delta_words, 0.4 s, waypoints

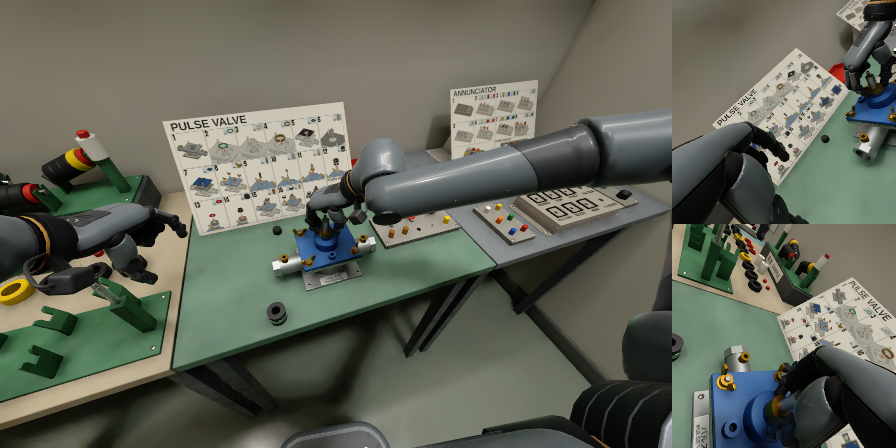R -21 404 387, 2 100 5, -89 -1 45, 23, tips 17 28 123, 25 68 125, 6 67 124, -14 43 56. L -290 316 250, 3 98 19, -10 20 -98, 46, tips 17 -4 124, 27 -89 125, 6 -44 75, -13 -40 66. Base. Head -8 45. Camera 535, 0 71 71, 100 0 0

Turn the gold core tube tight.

R right 1 away 2 tipaway 1 cw 21 tipleft 1 close 15t502526490i499485496m500488495r500499501 L right 1 tipaway 0 open 1t499501500i500500500m500500499r500500500 B500500499 E500500
